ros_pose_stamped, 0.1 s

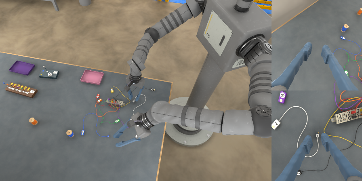R 573 45 40, 12 16 -98, 79 -61 0, 23. L 732 319 186, 77 0 -64, 0 -100 0, 26. Camera 730 610 1016, -16 -52 -84, -95 31 -2
right_pose: {position: {x: 0.5731, y: 0.0451, z: 0.0403}, orientation: {x: -0.892, y: -0.441, z: -0.092, w: 0.044}}
right_gripper: {position: 0.0231}
left_pose: {position: {x: 0.7319, y: 0.3189, z: 0.1862}, orientation: {x: 0.906, y: 0.000, z: 0.423, w: 0.000}}
left_gripper: {position: 0.0259}

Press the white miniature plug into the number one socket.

right_pose: {position: {x: 0.5737, y: 0.0460, z: 0.0442}, orientation: {x: -0.885, y: -0.390, z: -0.233, w: 0.103}}
left_pose: {position: {x: 0.7319, y: 0.3191, z: 0.1862}, orientation: {x: 0.906, y: 0.001, z: 0.422, w: 0.000}}
